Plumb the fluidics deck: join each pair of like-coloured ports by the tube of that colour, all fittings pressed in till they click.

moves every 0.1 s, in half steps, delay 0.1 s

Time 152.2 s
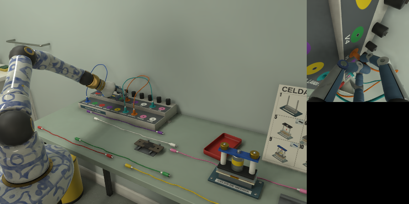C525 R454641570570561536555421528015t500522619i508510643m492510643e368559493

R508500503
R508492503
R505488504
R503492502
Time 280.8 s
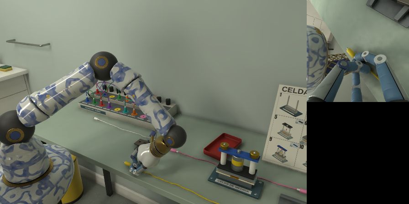C525 R473657440439571534562570465008t500521619i507497639m493498639e456559449

R496478502
R494456505500498497500
R490434510498496496500
R485412513495492491500e441432518
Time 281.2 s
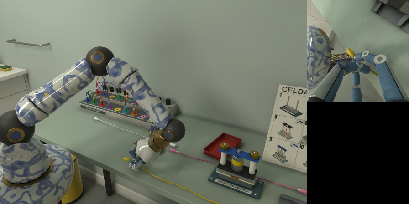C525 R472648441440573533564569465008t500521619i507497639m493497639e451552449

R482400514492488484500e423420519
R476394522492488481500
R468398528491488483500
R455410539491486483500
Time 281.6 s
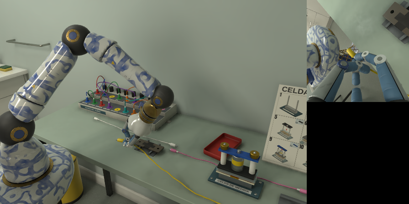C525 R467626445448582523575557467008t500521619i507497639m493497639e432533451

R444424550492486481500
R431444560493486482500
R423462567493486482500
R420480572495488481500
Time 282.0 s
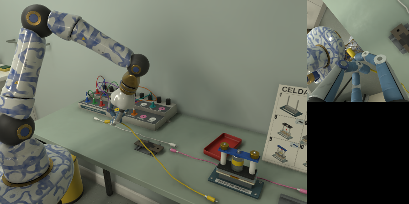C525 R453614458459590513586543473008t500521619i507497639m493497639e407519443

R417490572495488481500
R416496574496486482500
R416498574496488482500
R414498575497488480500
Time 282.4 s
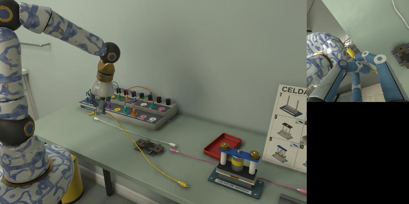C525 R435613474472596505594528480008t500521619i507497639m493497639e394514428

R416498574497488480500
R416498574499488479500
R414498573499488479500
R413498574500486480500
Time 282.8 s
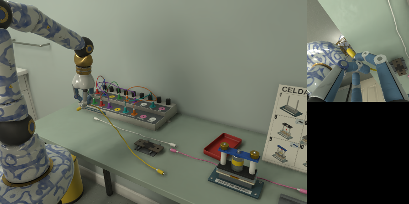C525 R417612489488599501599512489008t500521619i507497639m493497639e391513424

R416500574500486480500
R416500574500488480500
R414498573500488480500
R414500573500488480500
